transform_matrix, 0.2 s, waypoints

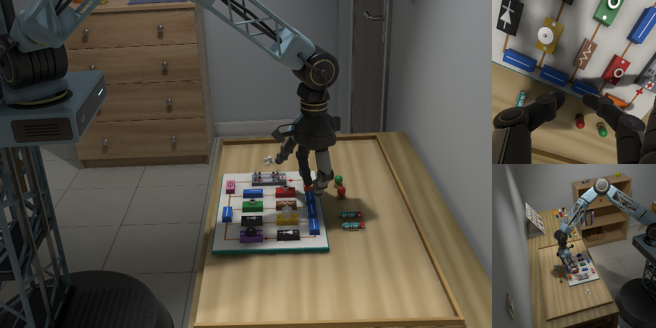R 724 -205 87, -2 2 -100, -35 94 3, 25, tips 0 -25 176, 30 122 159, 0 23 178, -30 124 158. Base. Camera 578 -1379 708, -1 90 -43, 100 -2 -6
matrix: -0.938 -0.347 -0.016 0.724 -0.347 0.938 0.023 -0.205 0.007 0.028 -1.000 0.087; gripper: 0.025; thumb: 0.000 -0.025 0.176; index: 0.030 0.122 0.159; middle: 0.000 0.023 0.178; ring: -0.030 0.124 0.158
base: 0.000 0.000 0.000

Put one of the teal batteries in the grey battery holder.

matrix: -0.994 -0.110 -0.001 0.772 -0.110 0.994 0.004 -0.229 0.000 0.004 -1.000 0.086; index: 0.030 0.125 0.156; ring: -0.030 0.125 0.157
